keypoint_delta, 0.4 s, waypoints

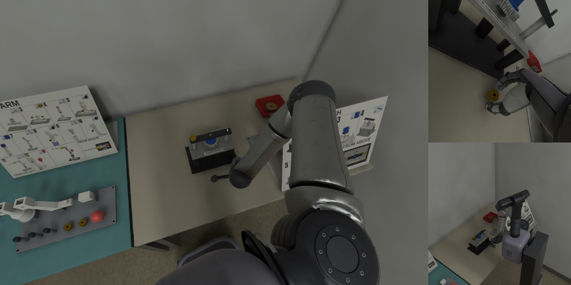R 85 723 318, 0 100 0, 18 0 98, 38, tips 12 14 104, 20 64 105, 5 64 105, -8 34 55. Base. Head -24 57. Camera 742, 0 84 54, 100 0 0

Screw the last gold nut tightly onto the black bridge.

R500505499500501505499501497t500504500i500496500m500496500r500500499 B500500500 E500499
